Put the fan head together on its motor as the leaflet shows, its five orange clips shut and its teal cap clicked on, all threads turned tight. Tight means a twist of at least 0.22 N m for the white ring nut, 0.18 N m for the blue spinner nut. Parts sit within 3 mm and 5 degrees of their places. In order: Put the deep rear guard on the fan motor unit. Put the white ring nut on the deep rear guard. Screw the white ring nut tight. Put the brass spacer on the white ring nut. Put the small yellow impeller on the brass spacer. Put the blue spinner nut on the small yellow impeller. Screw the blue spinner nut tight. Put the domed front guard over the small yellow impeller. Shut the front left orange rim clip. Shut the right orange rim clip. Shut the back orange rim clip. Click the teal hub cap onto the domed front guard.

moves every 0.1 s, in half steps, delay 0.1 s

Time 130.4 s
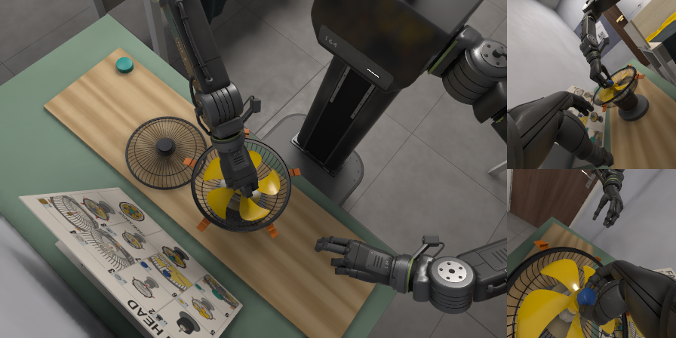C566 R514692324499600500544501410022t512521604i521557604m505556604r492534549l482534544e478608402 L560683285464592513586539466070t513502605i520420605m505420606r492466555l482467550e661640298

R502498506502550499500
R501500504500564500500r500501499l500501499e461554514
R499500503498590501500
R499498503498618501500
R498498501498636501500e513538445
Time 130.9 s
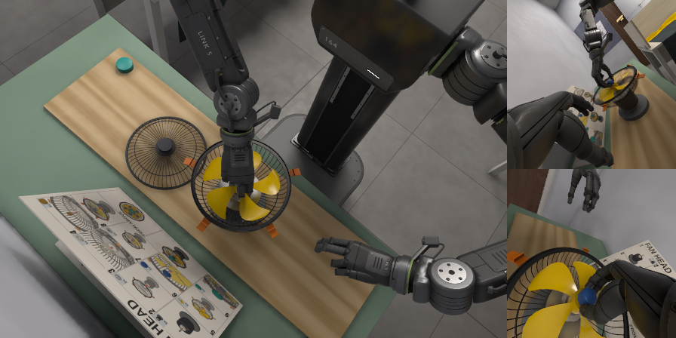C566 R514692325500600502505502400022t512523604i520558605m504557605r492535547l482535543e480605401 L559683284464592513586539467070t513502605i520420605m505420606r492466555l482467550e661640298

R500498500498644501500e542514420
R500500500498646501500e566498406
R501500502499646503500e593476399
R499500503499644503500e615462402
R499498503501626504500e615460416
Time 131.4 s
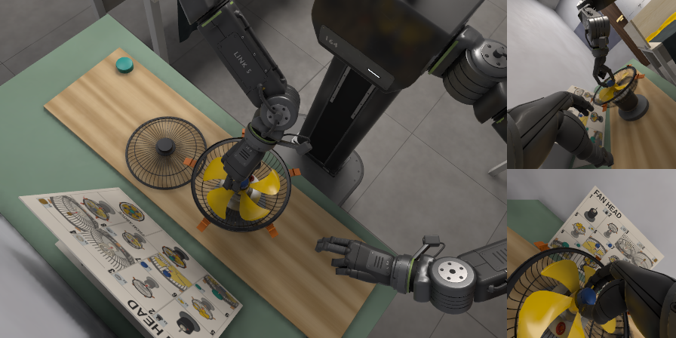C566 R514692325502600500418502443022t512522604i520557605m505556605r492535547l482535543e491607384 L560683285464592513586539466070t513502605i520420605m505420606r492466555l482467550e661640298

R499498503501586504500
hold
hold
hold
hold
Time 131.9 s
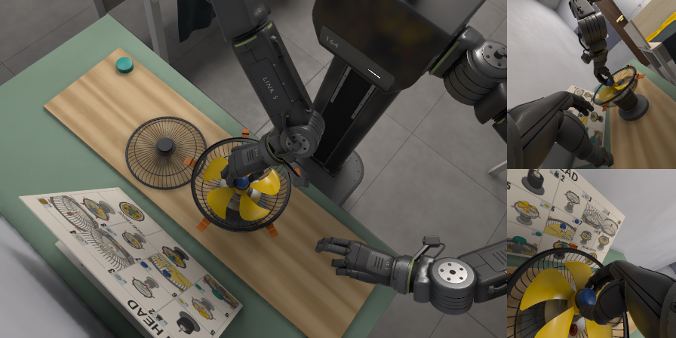C566 R514692325500600499401500486022t512521604i520557605m505556605r492535547l482535543e501603378 L560683285464592513586539467070t513502605i520420605m505420606r492466555l482467550e661640298

hold
R499500503502500499500t502512497i499495499m500495498
Rt500501500i500499500m500499500
R499500503502498499500t500499500i500501500m500501500
Rt500499500i500502500m500502500
R499500503500496500500t500499500i500503500m500503500
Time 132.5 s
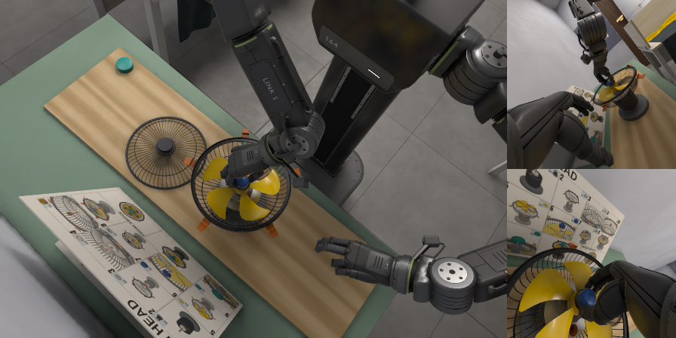C566 R514692325500600500401500486025t511519604i520557605m504556605r492535547l482535543e501603377 L560683285464592513586539467070t513502605i520420605m505420606r492466555l482467550e661640298

R501498504500490500500t500498500i500503500m500503500e501494504
R499498503500454500500t501495500i500505500m500505500r500500501l500500501e485486520
R501498504500414500500i500503500r500499505l500498504e444502546
R501500504499380498500t501498500i500502500m501503500l500499503e396538574
R499498506499364498500i500501500r500499503l501498504e379552593
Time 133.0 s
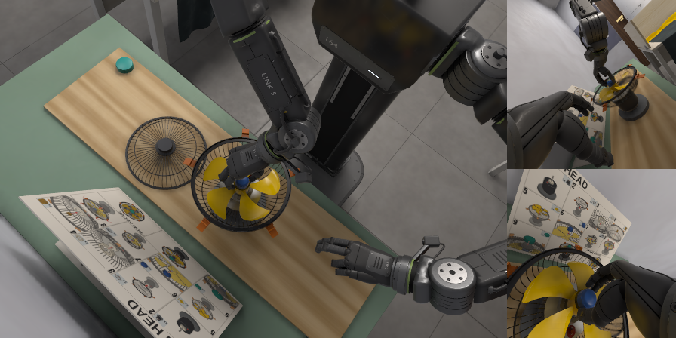C566 R514692324500600500405500467035t512515604i520563605m504562605r492535549l481535544e499602380 L560683284463592513586539467070t513502605i520420605m505420606r492466555l482467550e661640298

R498498504499358498500r500500502l500500502
R498498504497356499500
R501498504497356499500r500500502l500500501e435524589
R503498505497358499500l500500501e449524574
R501498504497372499500r500500503l501499502e471508549
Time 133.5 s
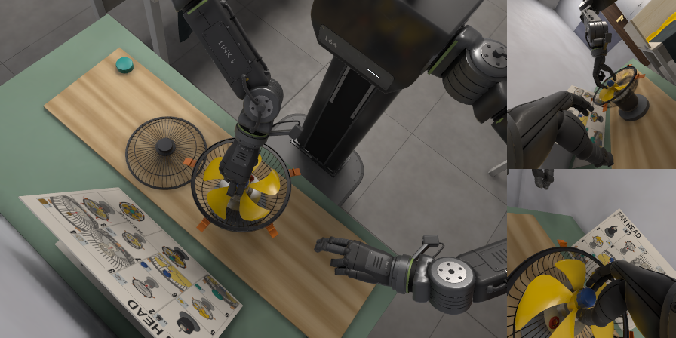C566 R514693325500600502469502405036t512515604i520564605m505563605r492534553l481534548e480609397 L559683285464592513586539467070t513502605i520420605m505420606r492466555l482467550e661640298

R498496501496388498500e482510530
R496494498493400497500
R497494495495400496500
R499494498495392496500
R498498501498380497500
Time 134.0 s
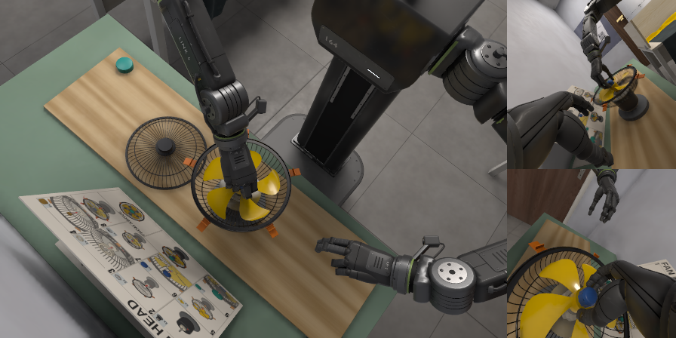C566 R514692325498600502545502411036t512515604i520564605m505563605r492534556l482533550e474614404 L560683284463592513586539467070t513502605i520420605m505420606r492466555l482467550e662640298

R499498506499368496500e497612461
R501498504499360496500
R504496502498356494500e539558412
R504496502498378494500t500506500i500495500m500495500
R504496502498420497500t500511500i500490500m500490500e532514441
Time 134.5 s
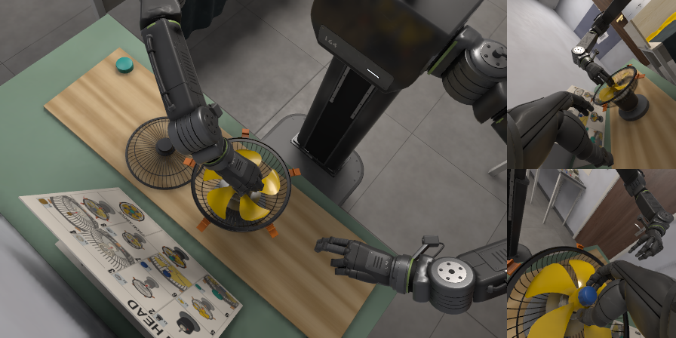C566 R513692325498600501597502475036t512515604i520564605m505563605r492534556l482533550e473635398 L559683285464592513586539467070t513502605i520420605m505420606r492466555l482467550e662640298

R502498503t501505500i500498500m500498500r500500499
Rt501512497i499495499m500495498r500500497l500500498
R499500506501498502500t502519494i499492498m499493497
Rt502520493i499490497m499491496
R501498504501526502500t502521493i499489497m499489496r500500498l501500498
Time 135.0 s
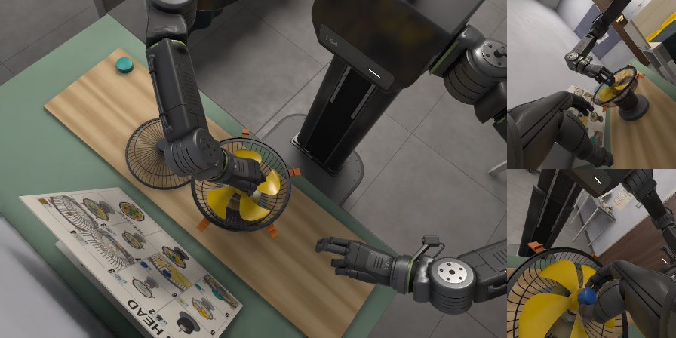C566 R514692325500600500600500509024t513522604i520558605m505558605r492534554l482533548e477636391 L560683285464592513586539467070t513502605i520420605m505420606r492466555l482467550e661639298

R502498503500566500500r500500498e476480543
R501498504500606500500m500490497r499500498l501501498
R499498503500630500500t502514496i499493498m501494498r499500498l500500498
R499498503499636498500t502517495i499492498m500493498r500500498e479424568
R499498503497632499500t503518495i499490498m500491498r500500498l500500498
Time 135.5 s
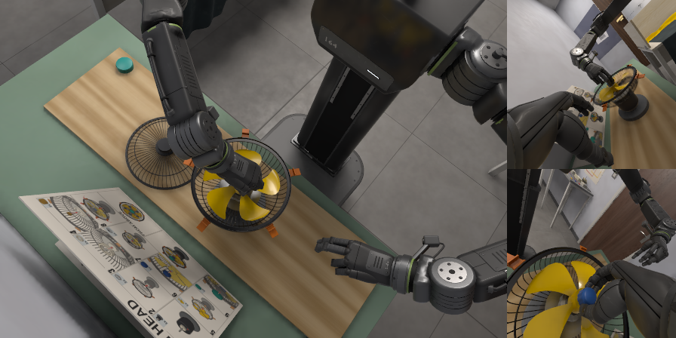C566 R514692325498600501594502466023t512522604i520558605m505558604r492534551l483533546e473632399 L560683285463592513586539466070t513502605i520420605m505420606r492466555l482467550e662640298

R501498502496622498500t503521493i499489497m500490497r500501498
R501498502496598498500m500490497e563348479
R501498502495578496500r500501498l500501499e585352458
R501498504499560496500
R502498506501554497500
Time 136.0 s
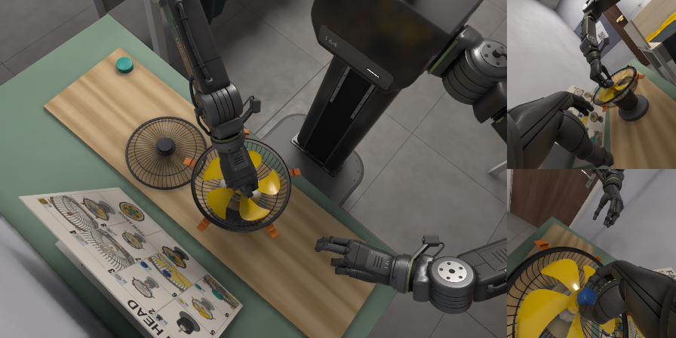C566 R514692324499600500543501410022t513521604i521557605m506556605r492535548l482533544e479608402 L559683285464592513586539466070t513502605i520420605m505420606r492466555l482467550e661640298

R502500506502550499500
R501500504500566500500t503521493i498491498m499492497r500501499l500501500e461556514
R499498503498594501500t504522493m499491497
R499498503498620501500
R498498501498638501500t504520493i498489497m500490496e515538441
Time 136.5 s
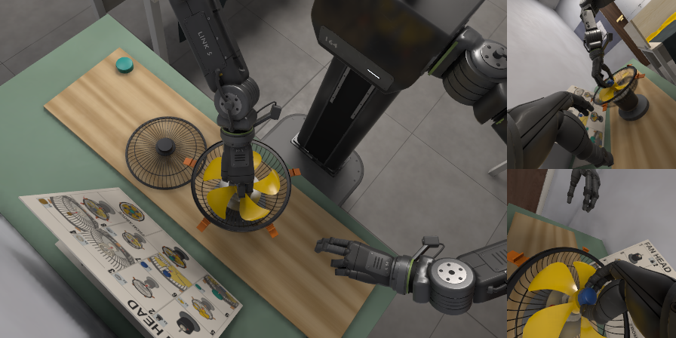C566 R514692325500600502504502400022t511523604i520558605m505558605r492536547l482535543e480606401 L559683284464592513586539467070t513502605i520420605m505420606r492466555l482467550e661640298

R500498500498644501500e545512418
R498498501498646501500e568496405
R499500503499646503500e598472399
R499498503501644504500e621458400
R499498503501622504500e614460419
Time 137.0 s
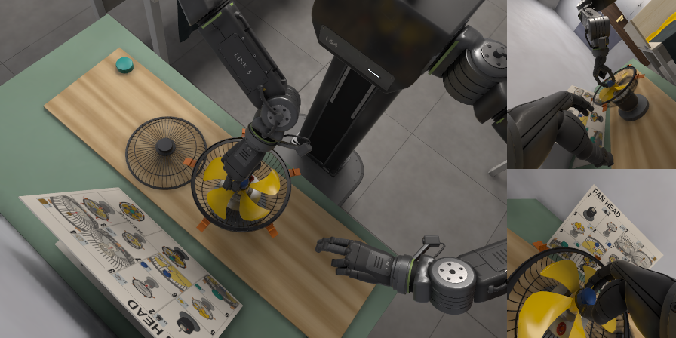C566 R514692325502600500422502437023t512521604i520557605m505556604r492536547l482535543e487609387 L560683285464592513586539467070t513502605i520420605m505420606r492466555l482467550e661640298

R499498503501582504500t503522493i499491498m500492498
R499498503
hold
hold
hold
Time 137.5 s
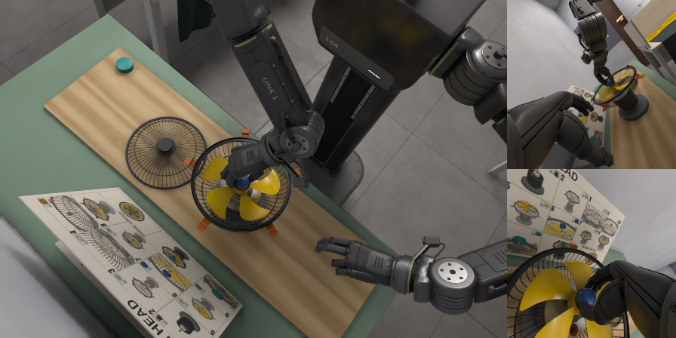C566 R514692325500600499401500486023t511521604i520556605m505556605r492536547l482535543e501604378 L560683285464592513586539466070t513502605i520420605m505420606r492466555l482467550e661640298

Rt505523492
Rt503512498i499495499m500496499
R499498503502500499500t500499500i500499500m500499500
R499498503502498499500i500501500m500501500
Rt500499500i500502500m500502500
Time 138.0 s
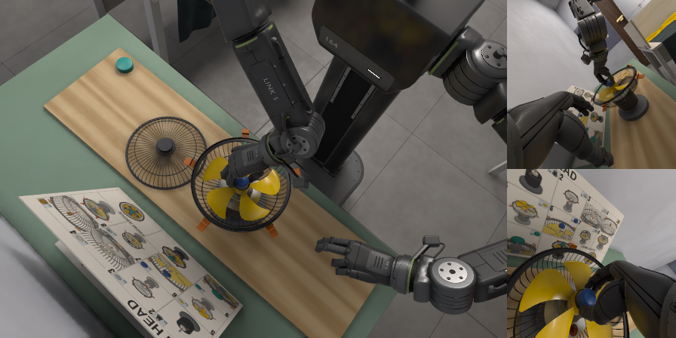C566 R514692325500600500401499486024t511520604i520557605m506557605r492536547l482535543e502604377 L560683285464592513586539467070t513502605i520420605m505420606r492466555l482467550e661640298

R501500504500496500500t500499500i500503500m500503500
R501500504500496500500t500498500i500503500m500503500
R501500504500474500500t501496500i500505500m500505500r500500502l500499502
R499500503499434498500r500499503l501498503
R499498503499396498500t501498500r500498506l500498505e429506559
